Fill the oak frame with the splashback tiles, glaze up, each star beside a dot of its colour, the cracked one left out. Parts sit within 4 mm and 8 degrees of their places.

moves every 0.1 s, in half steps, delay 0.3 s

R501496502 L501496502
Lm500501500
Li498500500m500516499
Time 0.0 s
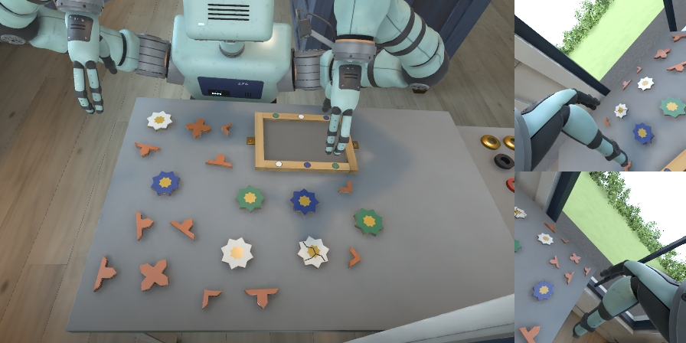C556 R440592354500600500499500400081t513490603i518589604m503590605e383589400 L539597342500600500501500600081t513510603i518411604m503410605e596594390

R499498503 L499498504i497500500m500537488
Li496500500m501548468
Li497500500m502537463
Li498500500m501517472
hold
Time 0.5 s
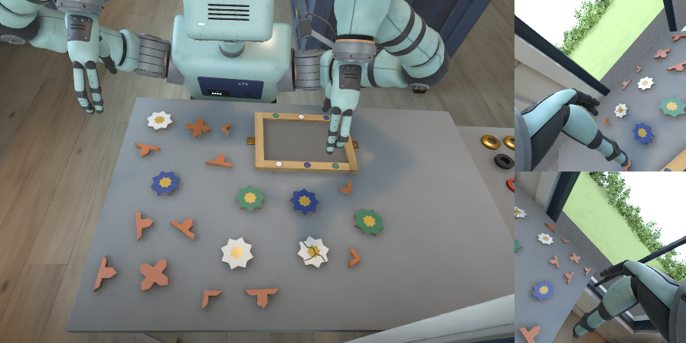C556 R440592354500600500499500400081t513490603i518589604m503590605e382589400 L539597343500600500501500600069t513510603i515411604m504446594e596594390

Lm500502494
Lm500500496
Rm500499500
Ri498500500m500484499
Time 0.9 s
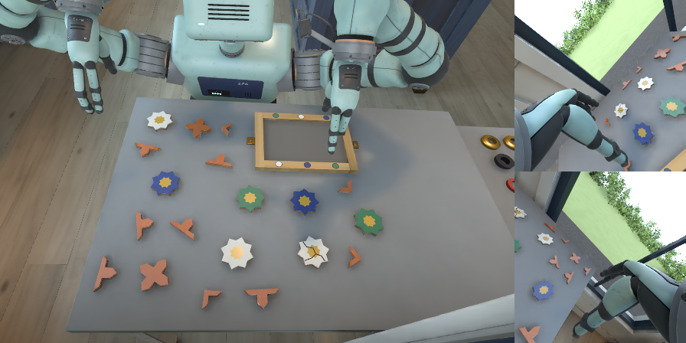C556 R440592354500600501499501400081t513490603i518589604m503590605e382589400 L539597343500600500501500600061t513511603i513411604m505464566e596594390

Ri496500500m500463488
Ri496500500m501452468
Ri497500500m502463463
Rm501483472
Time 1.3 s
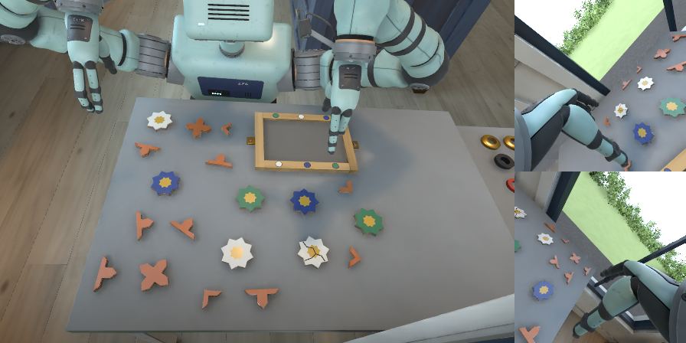C556 R440592354500600500499500400079t513490603i516589604m503573604e382589400 L539597343500600500501500600061t513511603i513411604m505463563e596594390

hold
Rm500498494
Rm500500496
R501498502 L500498500
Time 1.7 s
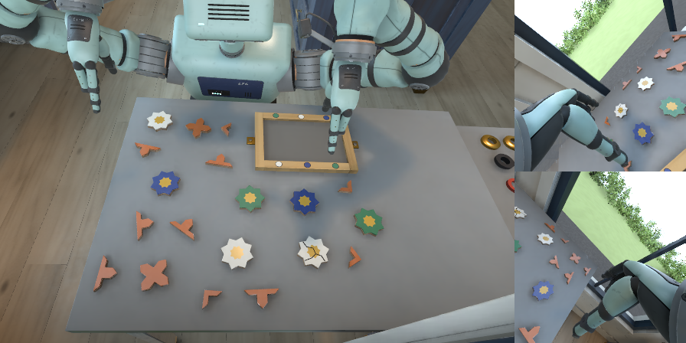C556 R440592354500600500499500400061t513489603i513589604m505537567e382589400 L539597343500600500501500600061t513511603i513411604m505463563e596594390

R501500502e499498498 Le501500496
Re496494499 L499500503e504494501
Re492488502 Le506490504
Re491486505 Le508488504
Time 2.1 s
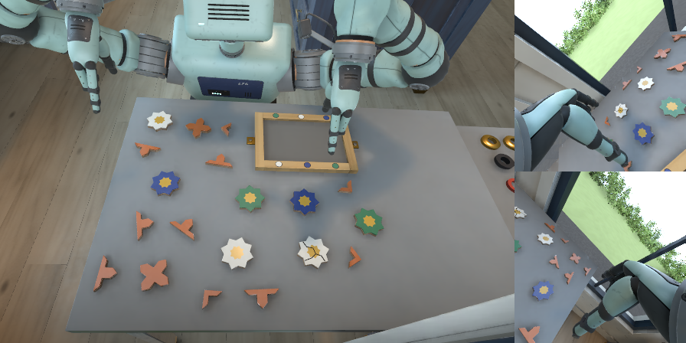C556 R440592354500600501499501400061t513489603i513589604m505537563e382589400 L539597342500600501501499600061t513511603i513411604m505463563e596594390

R500500500e490482507 Le508484506
Re490478509 L502500499e509480508
Re489474512 Le509478510
Re489472512 Le507476510
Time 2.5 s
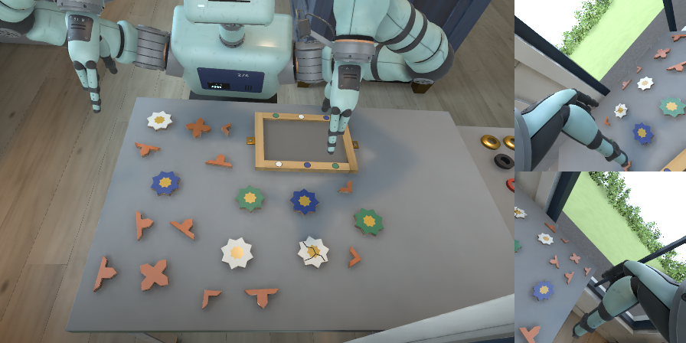C556 R440592354500600500499500400061t513489603i513589604m505537563e380585402 L538597343500600500501500600061t513511603i513411604m505463563e598590392

Re490470514 Le508474512
Re492470513 Le506474511
Re494470513 Le506474511
R501498502e493470511 L498498501e503474510
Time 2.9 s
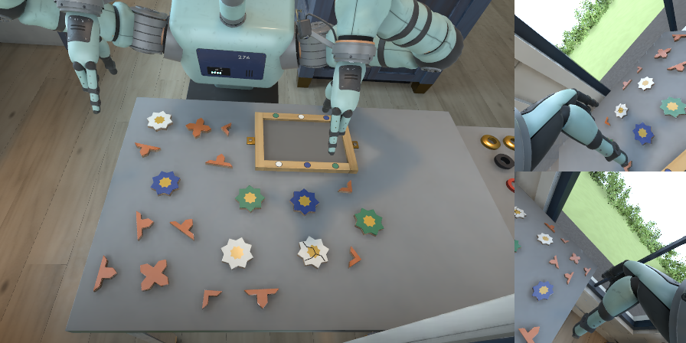C556 R440592354500600500499500400061t513489603i513589604m505537563e378579405 L539597343500600500501500600061t513511603i513411604m505463563e600584395

Re495470510 L499496503e503474510
Re495472510 Le503476510
R499498503e496476508 Le502482508
R501496502e498480507 L501496502e501484504
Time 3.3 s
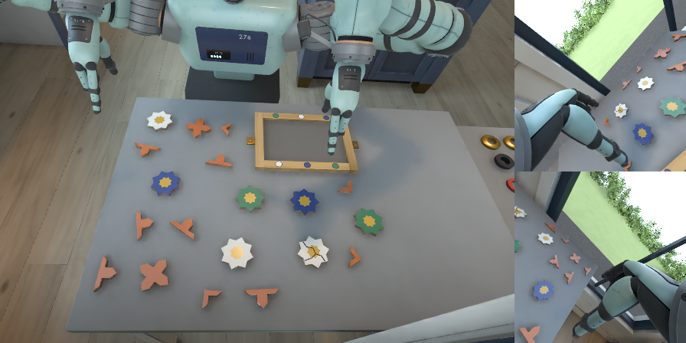C556 R440592354500600500499500400061t513489603i513589604m505537563e376571409 L539597342500600500501500600061t513511603i513411604m505463563e602578399

R501496502e499484504 Le499488504
R501494502e500492500
Re500494500 L501494502
R499496503
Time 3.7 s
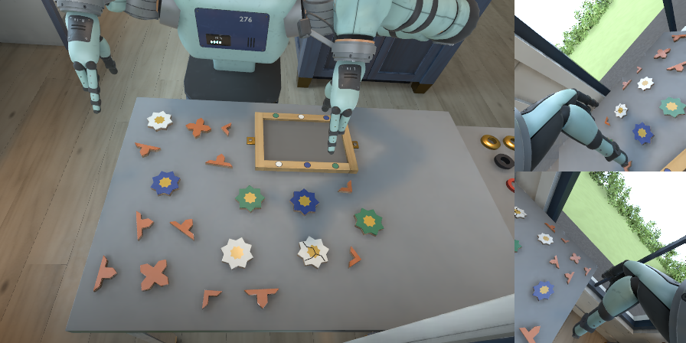C556 R440592354500600501499501400061t513489603i513589604m505537563e375567411 L539597343500600501501499600061t513511603i513411604m505463563e602574400

hold
hold
hold
R501518504t500504501i500496501 L501508502t500496501i500504501
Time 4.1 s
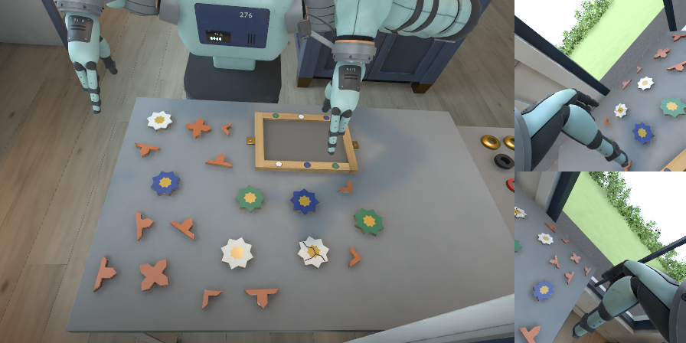C556 R440592354500600501499501400061t513489603i513589604m505537563e375566411 L539597343500600501501499600061t513511603i513411604m505463563e602573401

R501542504t500510501i500491501 L499522504t500490501i500510501
R501552502t500511501i500488501 L499528503t500489501i500510501
R499548503t500513500i500487500 L501526502t500487500i500512500
R499528503t500512500i500487500 L501516502t500488500i500513500
Rt500512500i500487500 Lt500488500i500513500
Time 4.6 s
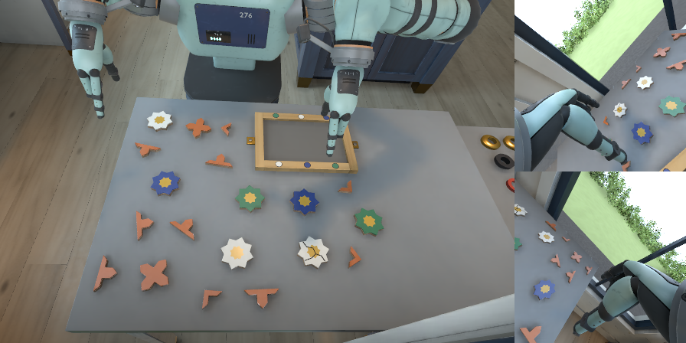C556 R440597354500600501499500400055t513493604i513584605m505537563e375568411 L539600343500600501501499600055t513507604i513416605m505463563e603574401

Rt500513500i500487500 Lt500487500i500513500
Rt500512500i500488500 Lt500489500i500512500
Rt500509500i500495500 Lt500491500i500507500
Rt500507500i500495500 Lt500492500i500505500
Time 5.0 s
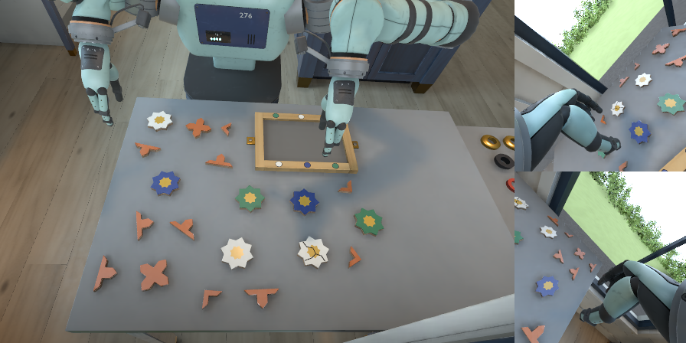C556 R440604354500600501499501400029t513510605i513566605m505537563e373570411 L539604342500600501501499600029t513490605i513433605m505463563e604576401

R501494502t500503500 L499494504t500497500i500503500
Rt500499500i500499500 L499492504i500501500
R499494504t500504499i500495499m500500499 Lt500497499i500505499m500500499
Rt499502500i499499500 Lt500498500i499501500
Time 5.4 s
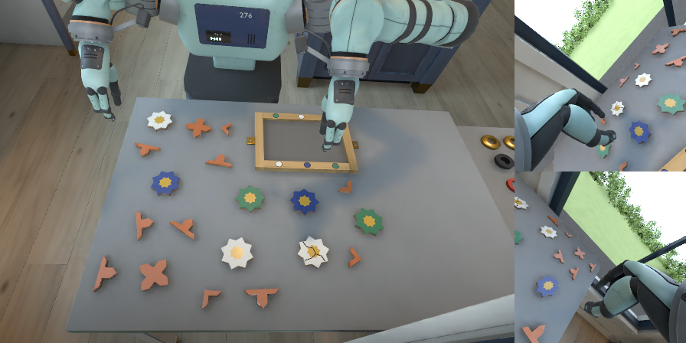C556 R440604354500600501499501400014t513521605i513558605m505537563e373570411 L539604343500600501501499600014t513479605i513442605m505463563e604576401

Rt500504499i500497499 Lt500497499i500503499
Rt500507499i500494499m500500498 Lt500493499i500506499m500500498
Rt500499500i500501500m500500501 Lt499500500i500499500m500500501 B503503501
Rt500498501 B513511505
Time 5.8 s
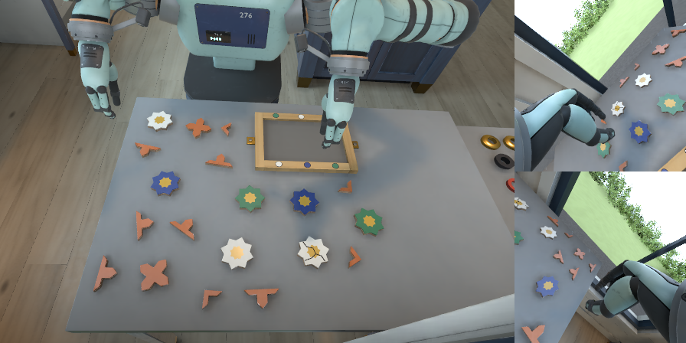C556 R440604354500600501499501400010t513523604i513555605m505537562e373570411 L539604343500600500501500600010t513477604i513445605m505463562e604576401

Lt500504501 B524520509
B529525511
B526523510
B516515506
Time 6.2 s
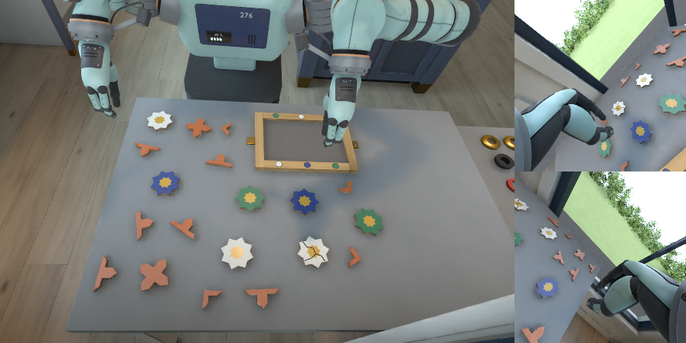C556 R441603353500600500499500400008t513525604i513554605m505537562e376570408 L540603342501600500501500600008t513475604i513446605m505464562e606576399

hold
hold
hold
hold
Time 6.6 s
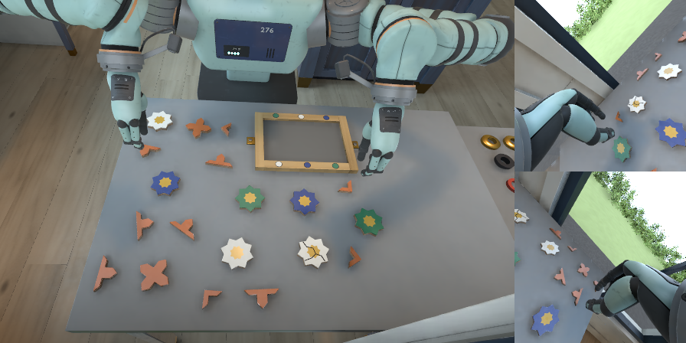C556 R457604337499600501502501400011t513523605i513555605m505537563e387570395 L557605329499600501498499600011t513477605i513445605m505463563e618575392

hold
hold
hold
hold
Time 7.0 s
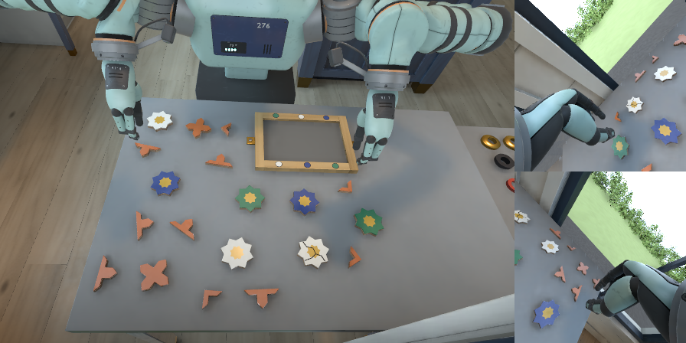C556 R454603341500600500502500400011t513523605i513555605m505537563e387570394 L553603333500600500498500600011t513477605i513445605m505463563e617576392

hold
hold
R502500499
R507502502503502495500
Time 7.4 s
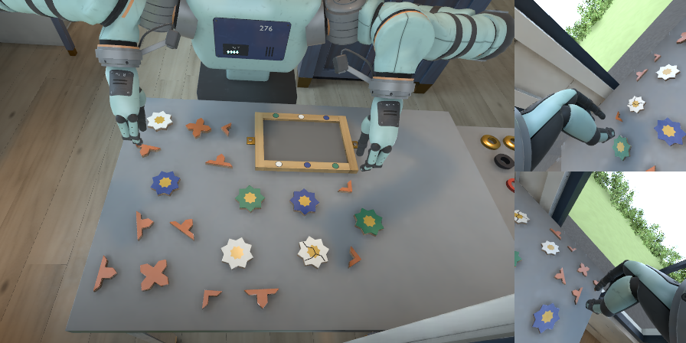C556 R455604340500600501502501400011t513523605i513555605m505537563e387570394 L554604332500600501498499600011t513477605i513445605m505463563e617576392

R515506508508504487500
R525512513514506479500e502506493
R537516517521508468500e503510491
R549518522529512459500e505512488
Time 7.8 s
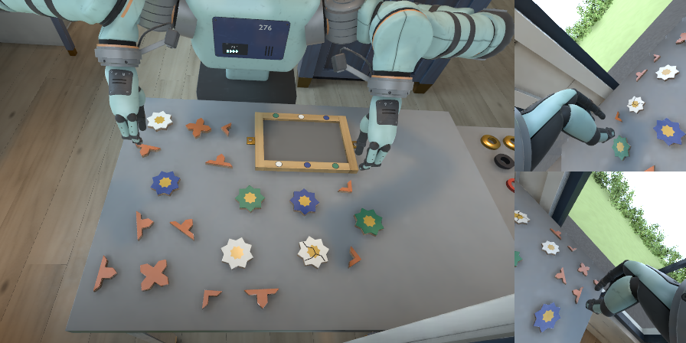C556 R456604340503600502501502400011t513523605i513555605m505537563e387571394 L554604332500600501498499600011t513477605i513445605m505463563e617576392

R557518528537518452500e506516486
R565512532545526443500e502522487
R573502531555534436500e499528485
R577488530568540430500e503532482
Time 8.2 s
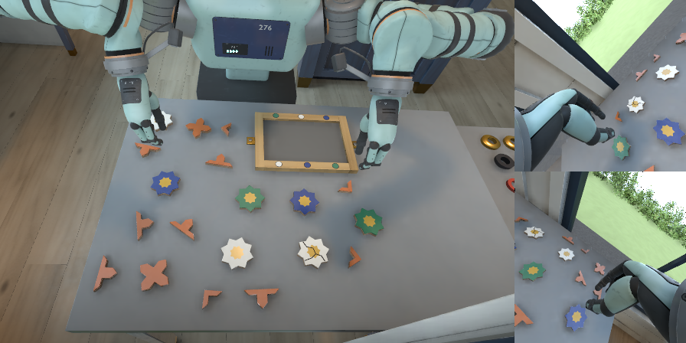C556 R466608344529594519496521402011t513523605i513555605m505537563e387573392 L554604332500600500498500600011t513477605i513445605m505463563e617576392

R575476524579548426500e503536482
R571462511592556426500e499538485
R561452493606560424500e503540484
R547442470618566424500e502542487
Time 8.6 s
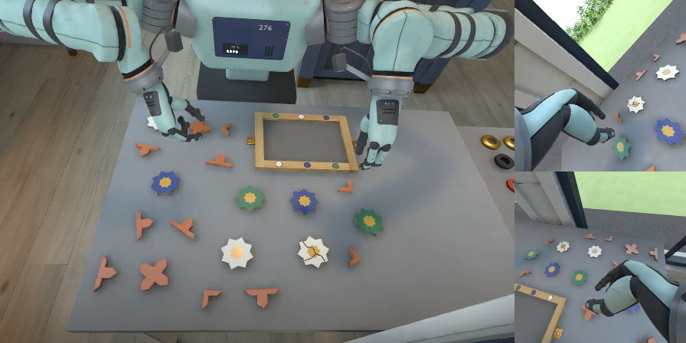C556 R481608350570562537492558419011t513523605i513555605m505537563e387577390 L554604332500600500498500600011t513477605i513445605m505463563e617576392

R530442444629568425500e502546487
R507442412635570423500e506548486
R480442374634572419500e505542488
R452446345625578413500e508536487
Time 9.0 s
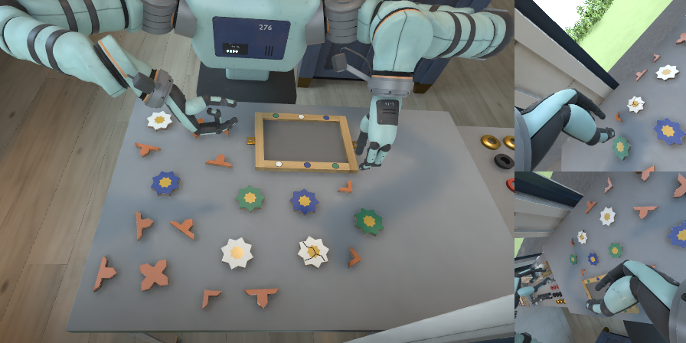C556 R497594346598480506521598494011t513523605i513555605m505537563e388587386 L554604332500600500498500600011t513477605i513445605m505463563e617576392

R424460331620582411500
R398490335617582412500
R386524354612580411500
R382554383608580412500
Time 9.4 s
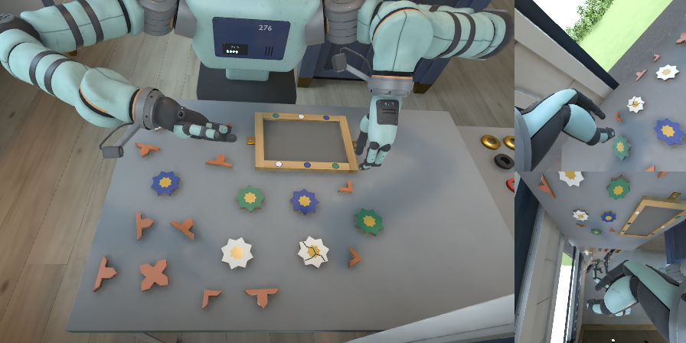C556 R491583319563459434576552540011t513523605i513555605m505537563e389593384 L554604332500600500498500600011t513477605i513445605m505463563e617576392

R387576417602576419500e516522484
R399590449594572426500e518522484
R414596475587568432500
R430590499580564441500
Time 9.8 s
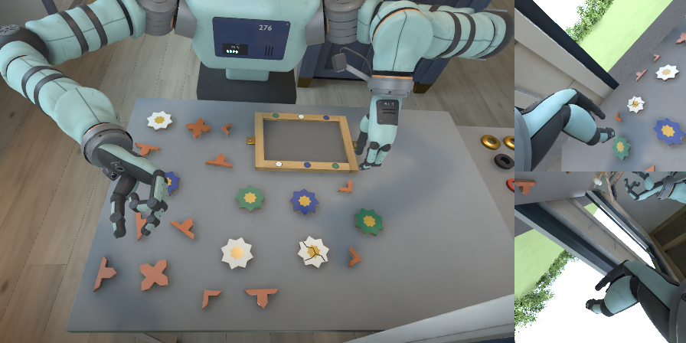C556 R465590285498517401595470493011t513523605i513555605m505537563e392596381 L554604332500600500498500600011t513477605i513445605m505463563e617576392

R447584517573558451500
R462572527563552461500e517512486
R474558531555544468500e517514486
R481546533546536474500e513510489
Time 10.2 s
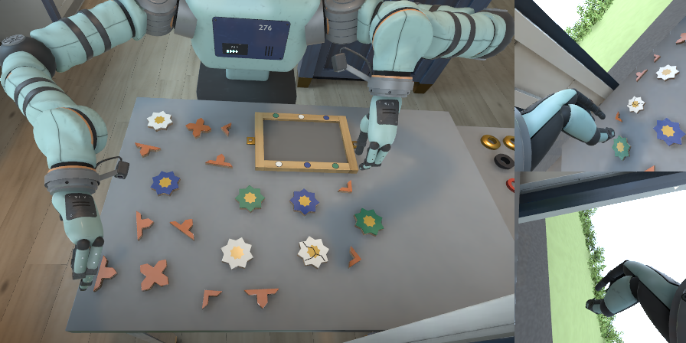C556 R444615280483583447546459421011t513523605i513555605m505537563e395599378 L554604332500600500498500600011t513477605i513445605m505463563e617576392

R487534532538528481500e512506492
R492522526527522487500e510506493
R495512518518514492500e510504493
R497506511511508496500
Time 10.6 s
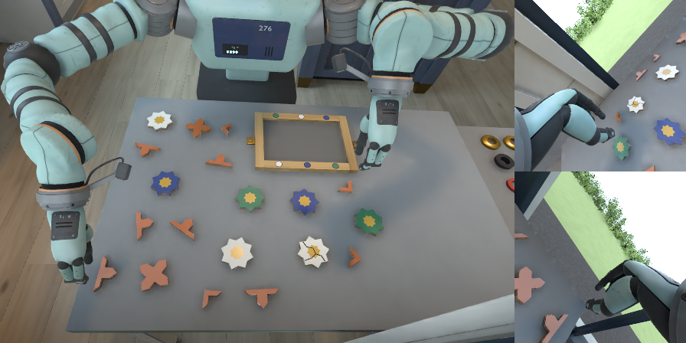C556 R439629288495599487511488401011t513523605i513555605m505537563e397601377 L554604332500600500498500600011t513477605i513445605m505463563e617576392

hold
R501498504500500500500
R501496502
hold
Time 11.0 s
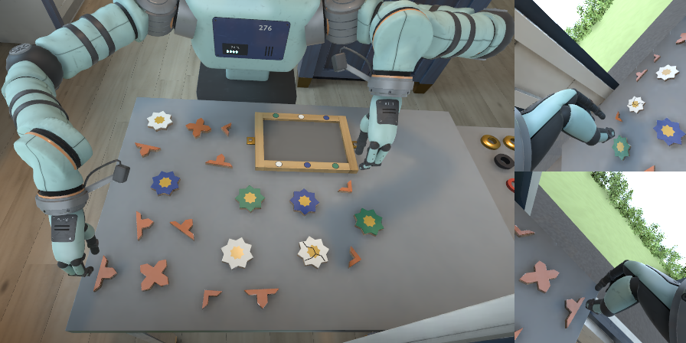C556 R439632292500600500501500400011t513523605i513555605m505537563e397601376 L554604332500600500498500600011t513477605i513445605m505463563e617576392

R499498503t500497499i500503500
R501506502t500495499i500506500 L501502504500504500500
R501518502t500495500 L504510507500512500500
R501540504 L508524512500530500500
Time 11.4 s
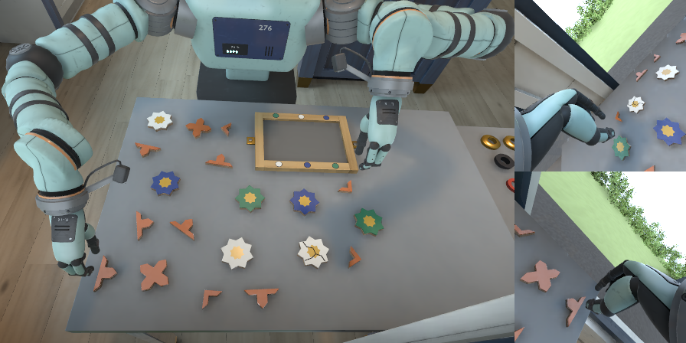C556 R439632292500600500501500400011t513523605i513556605m505537563e397601376 L554604332500600500498500600011t513477605i513445605m505463563e617576392

R501556504 L512538519500546500500
R501554502 L516552524500560500500
R501544502 L519562527500570500500
R501526502 L521566527500574500500
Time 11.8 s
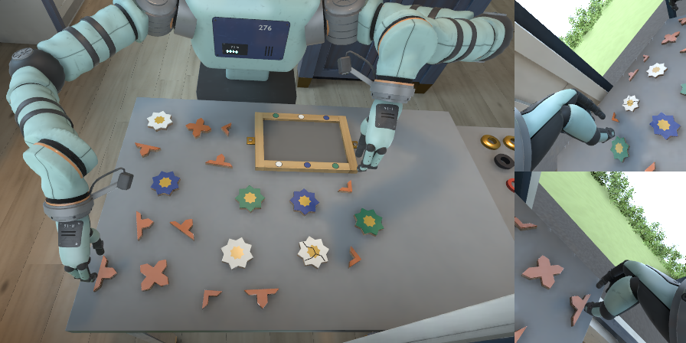C556 R439639292500600500501500400019t513518605i513561605m505537563e397604377 L555608333500600501514499599011t513477605i513445605m505463563e620578394

R499512504 L519566527500576500500
R499502503 L519566527500576500500
L519566527500574500500
L519564527500574500500
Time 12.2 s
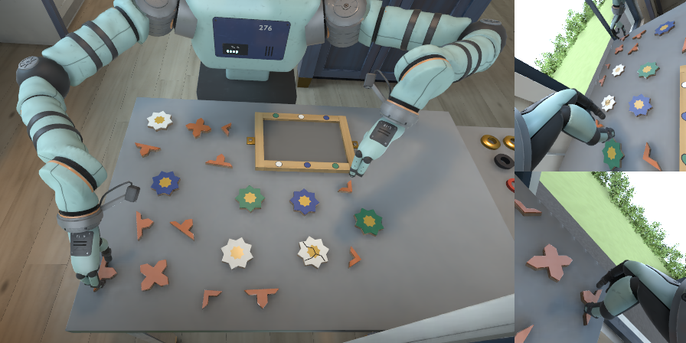C556 R439647292500600500501500400019t512517605i513561605m505537563e397609377 L559622339501600500562499579011t513477605i513445605m505463563e628587404

L519560525498572501500
L516554524498564501500
L513546521499554498500
L509534516499540498500
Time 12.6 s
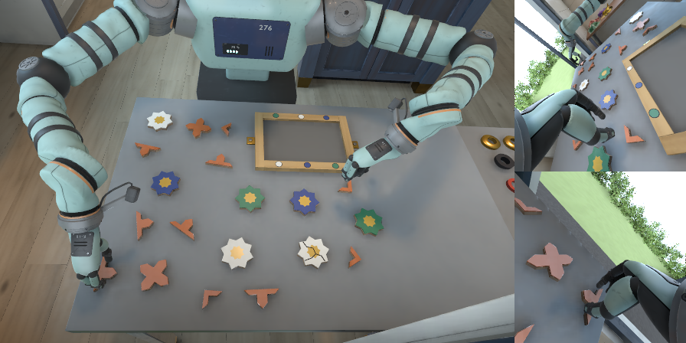C556 R439648292500600500501500400019t512517605i513561605m505537563e397609377 L564639345500600500596500528011t513477605i513445605m505463563e631598408

L506522511499528498500
L502512508502516499500
L502504506502506499500
L501498504499502498500
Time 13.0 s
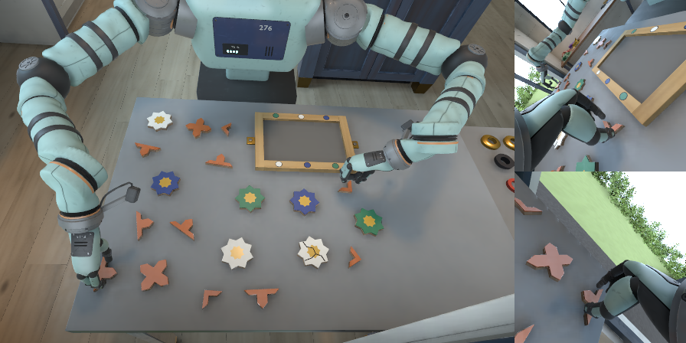C556 R439648292500600500501500400019t512517605i513561605m505537563e397609377 L567647348500600499600500496011t513477605i513445605m505463563e630604406

hold
hold
R501498502 L498498501
R501504502 L500504500
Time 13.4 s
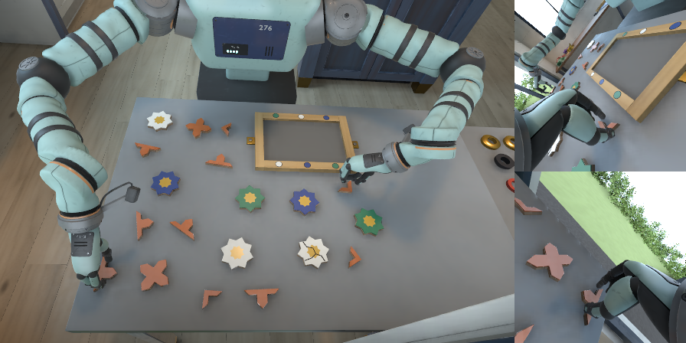C556 R439648292500600500501500400019t512517605i513561605m505537563e397609377 L567648349500600500600500493011t513477605i513445605m505463563e629604405

R501510502t500504500i499498500 L500510500t500496500i500501500
R501512502t500507500i499496500 L501512502t500494500i500503500
R501510502 L499510503
R501506502t500505500i500496500 L499506503t500495500i500504500
R499502503i500496500 L499502503i500504500
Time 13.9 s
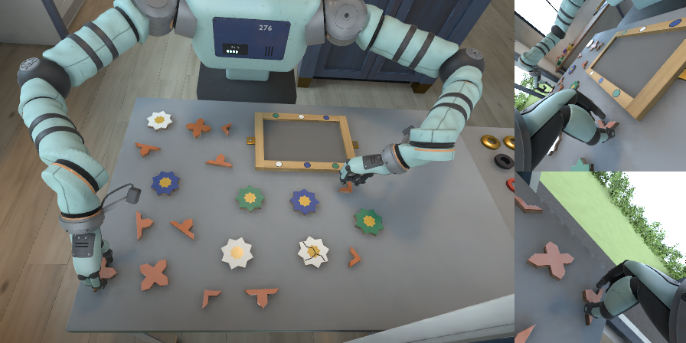C556 R439649292500600500501500400018t513518605i513561605m505537563e397610377 L567649348500600500600500493010t513477605i513445605m505463563e629605405

R499500503t500502500i500496500 L501500502i500504500
Ri500499500 Lt500497499i500502499m500500499
Rt501506498i501495499m500500499 Lt500493498i500505498m500500498
Rt501510497i502491498m500500497 Lt501489496i502509497m500500497
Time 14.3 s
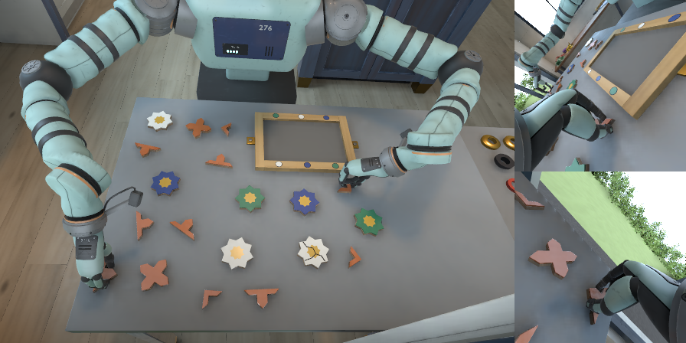C556 R439651292500600500501500400010t513525605i513557605m505537563e397611377 L567652348500600500600500493002t513470605i513449605m505463563e629606405

Rt501511497i502490497
Ri501490497m500500497 Lm500500497
Rm500500497 Li501509497
Lm500500497
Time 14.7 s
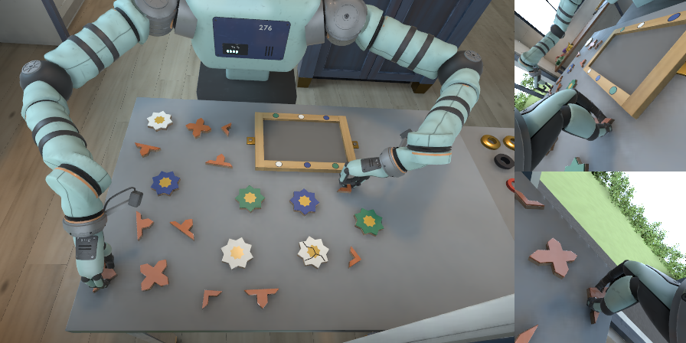C556 R439652292500600500501500400006t513527604i514555605m505537561e397611377 L567652348500600500600500493000t513468604i514451605m505463561e629606405

Rm500500497
hold
L499494503m500500498
Rm500500498 L499482503
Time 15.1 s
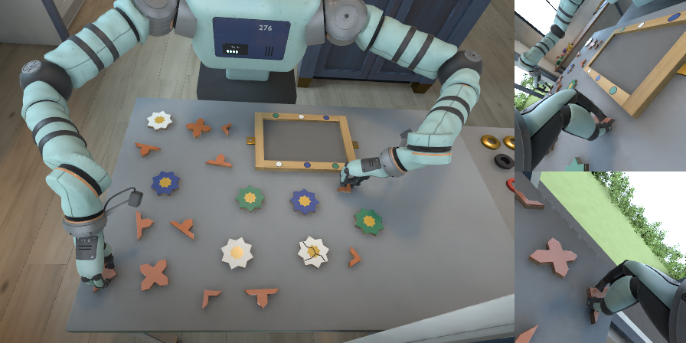C556 R439652292500600500501500400006t513527604i513554605m505537558e397611377 L567652348500600500600500493000t513468604i514450605m505463558e629606405

L499470504
L498458513499498498500m500500498
Rm500501498 L497452528500496494500
L493466557499494485500
